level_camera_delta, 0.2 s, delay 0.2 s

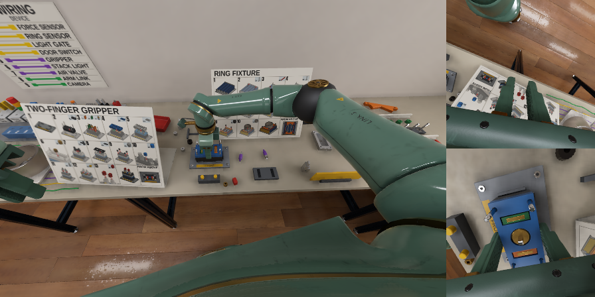R -59 491 368, 0 100 0, -4 0 100, 55. L -347 255 96, 0 100 0, -97 0 -24, 19. Base. Camera 549, 0 80 61, 100 0 0

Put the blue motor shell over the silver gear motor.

R500500500500500500515 L500500500 B500500500
